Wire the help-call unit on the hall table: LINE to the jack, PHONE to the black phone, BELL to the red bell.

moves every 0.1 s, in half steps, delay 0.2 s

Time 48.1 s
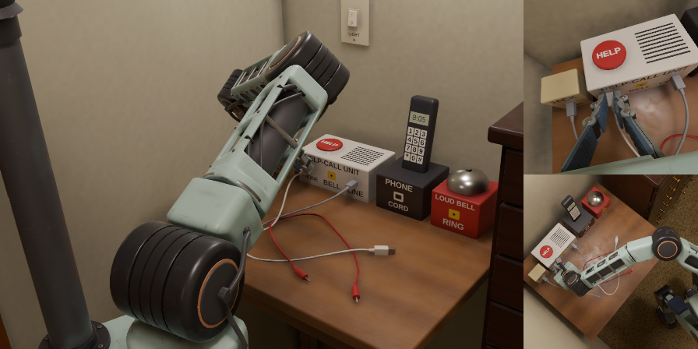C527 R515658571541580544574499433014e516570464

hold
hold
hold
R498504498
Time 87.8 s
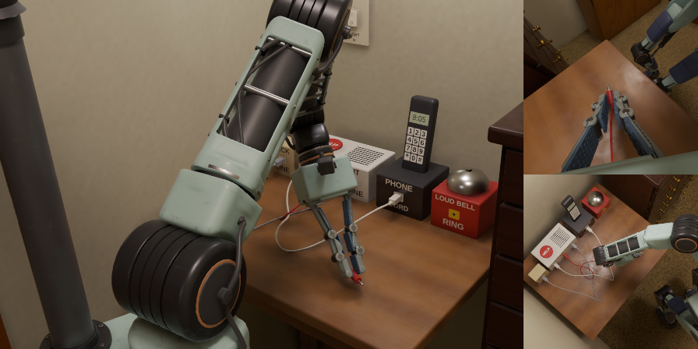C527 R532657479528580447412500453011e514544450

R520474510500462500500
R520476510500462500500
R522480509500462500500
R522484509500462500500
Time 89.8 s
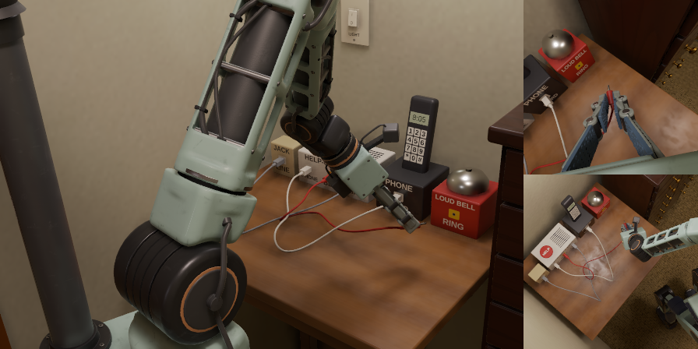C527 R559648493557579521535499406011e514524424

R530516519500464502500
R532518521500462500500
R533522525502462500500
R535524527502464500500
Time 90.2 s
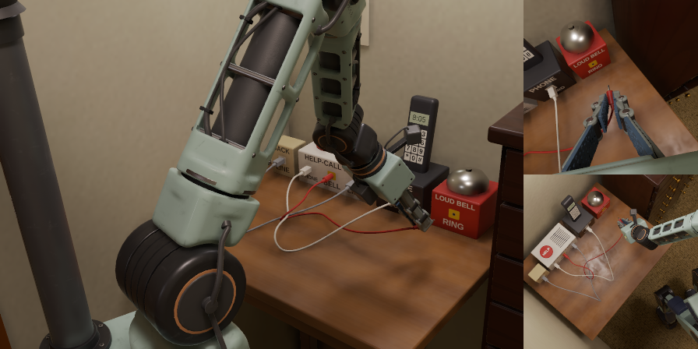C527 R566652497549580535559499420011e519525421

R531526525500474500500
R527524525500486500500
R514516516
hold
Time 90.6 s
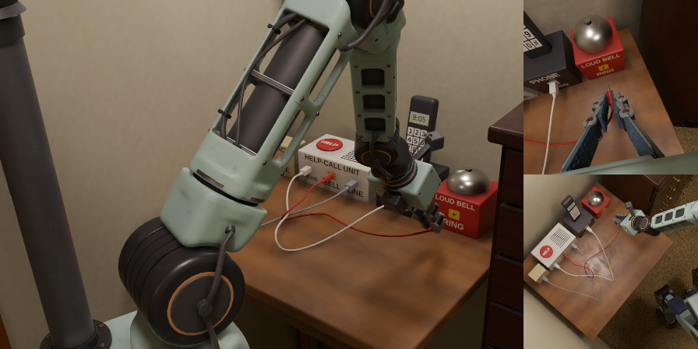C527 R572656502541580544574500432011e528531421

hold
R500500500
R502500500500498500500
R504500502
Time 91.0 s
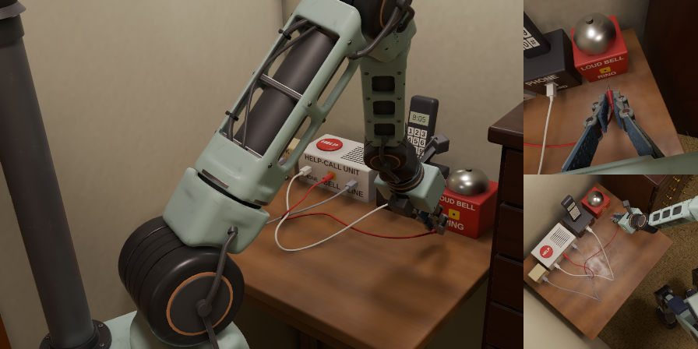C527 R573658504541580544574500433011e529532421

R508498508
R512500514
R516500518502498500500
R518498518
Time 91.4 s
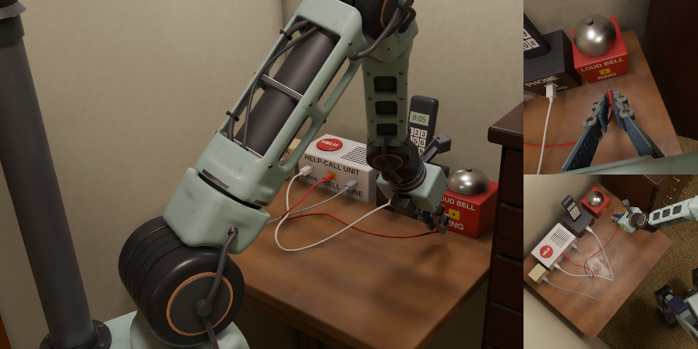C527 R574658505540580545575500434011e529533423

R516498516
R510500514
R508500510
R510500506
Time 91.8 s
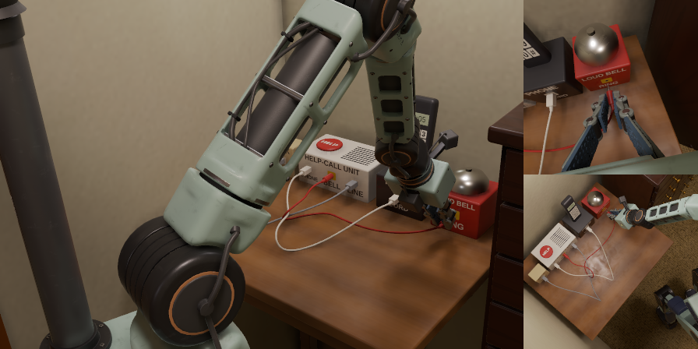C527 R577658508540580546575500434011e529534425

R508500508
R506500510
R508498508
R506498506
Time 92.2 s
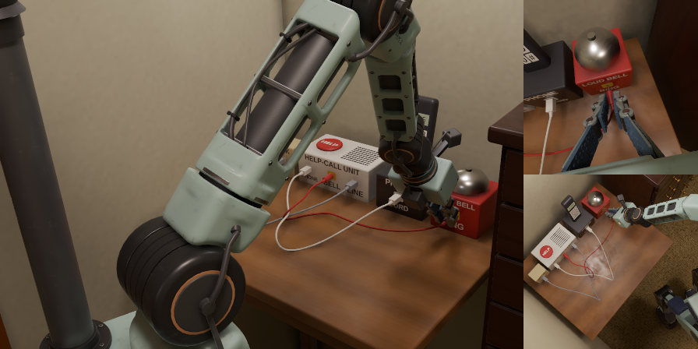C527 R579658510540580546575500434011e528535427

hold
hold
hold
R504498504
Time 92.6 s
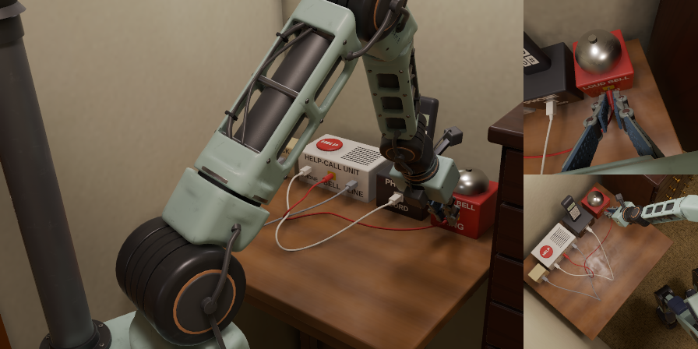C527 R580658511539580546575500434011e528535427

R508498508
R510498510
R512498512
R514498514
R514498516
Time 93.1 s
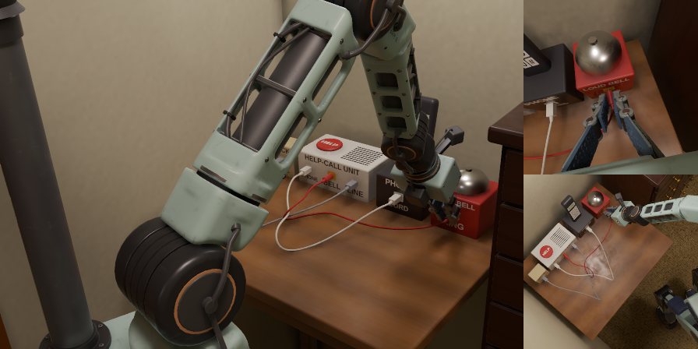C527 R581658512539580546575501434011e527535429

R514498516
R518496518
R520496522
R525496523
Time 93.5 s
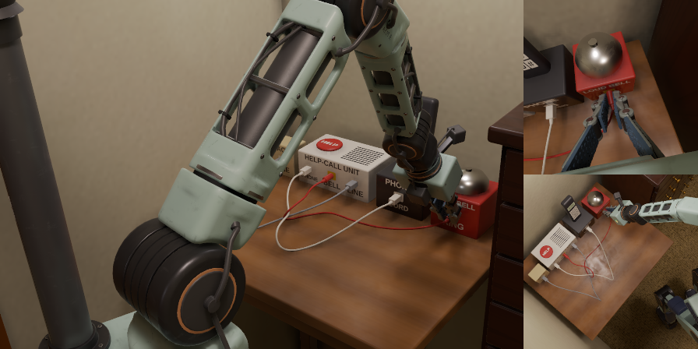C527 R581658512538581545575501434011e525535432

R527498525
R527496525
R529496529
R533496533
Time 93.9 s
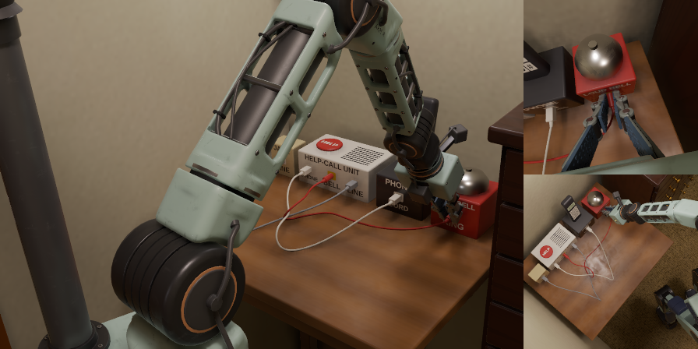C527 R582658513538581545575501434011e522536435

R502506504500500500500
hold
hold
R504506504
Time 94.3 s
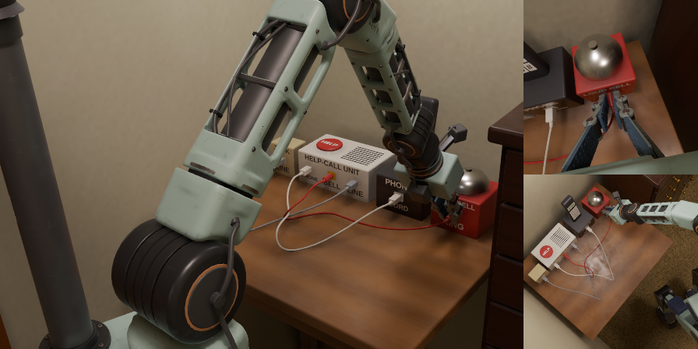C527 R582658513539581544575501434011e522535435

hold
hold
R500506500
R498506496
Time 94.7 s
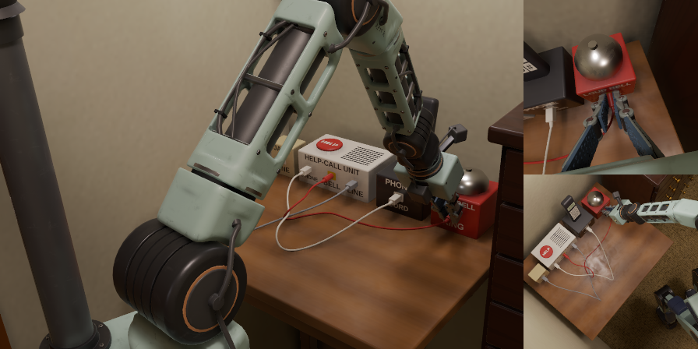C527 R582658513539581545575501434011e523535434

hold
hold
hold
R498504498
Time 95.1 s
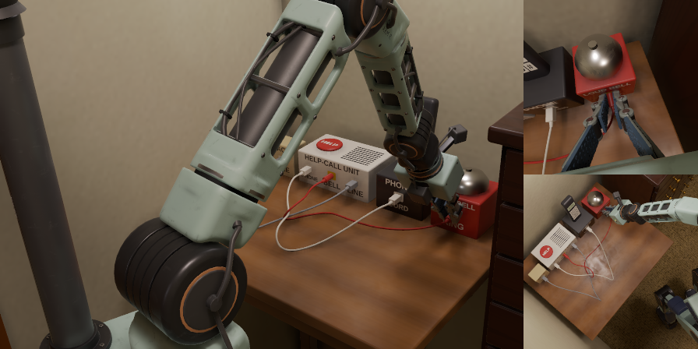C527 R582658513539580545575501434011e525536432

R500504500498500502514
hold
R500504500
hold
R500498498
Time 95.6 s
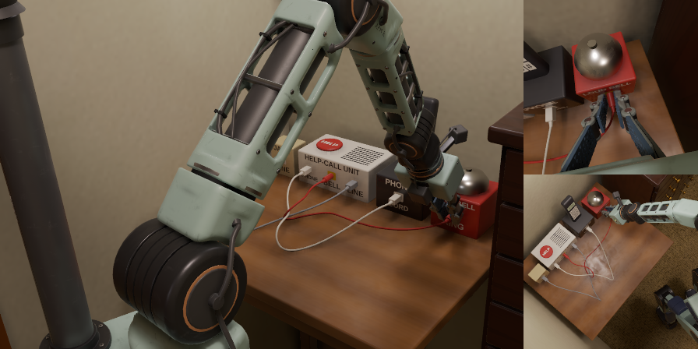C527 R581658513538581545575501434025e522535434

R492486490
R482468480
R471450469
R463438461500500500534e457446455
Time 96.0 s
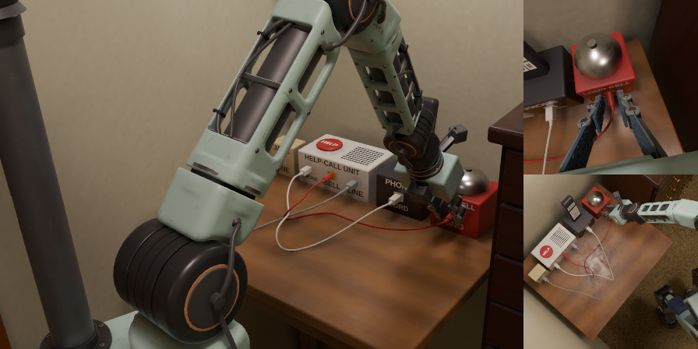C527 R580655511538581545575501434025e520532433

R459432455e474446427
R457430451e482450410
R455430453e478454408
R457430453
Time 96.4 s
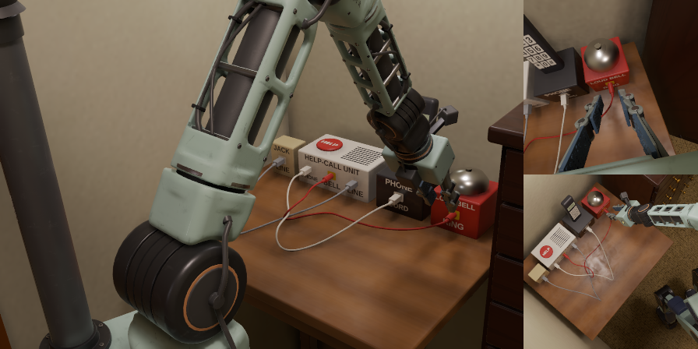C527 R573642503538581545575501434044e512521419

R463440461
R473456473
R484478486
R494494494
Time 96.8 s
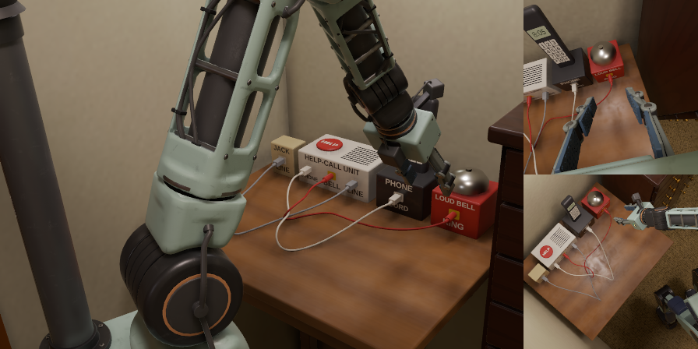C527 R565628494539581545575501434060e505513404

hold
hold
hold
hold
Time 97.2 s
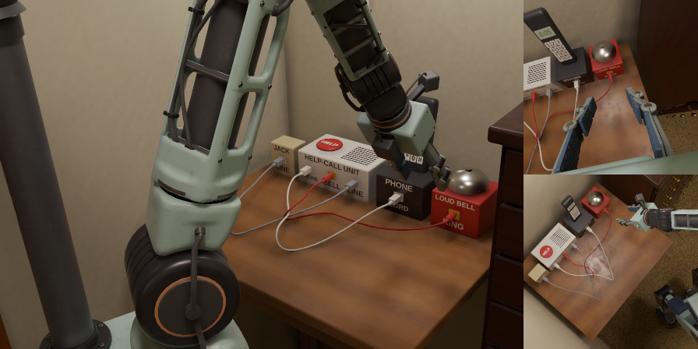C527 R563626493538581544575501434060e505513402

hold
hold
hold
hold
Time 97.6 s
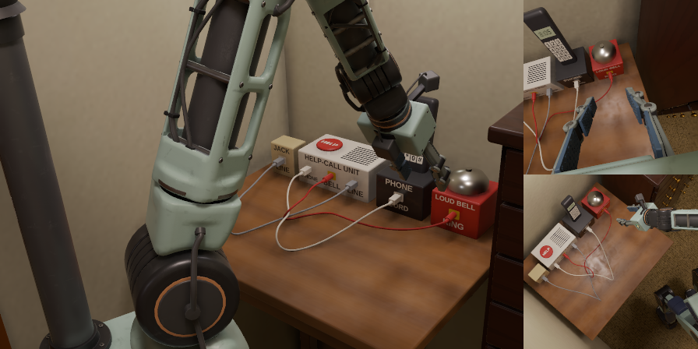C527 R563626493538581544575501434060e505513402

hold
hold
hold
hold
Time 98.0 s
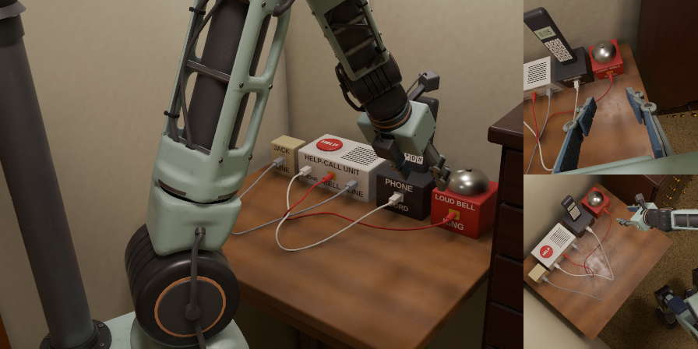C527 R563626493538581544575501434060e505513402

done
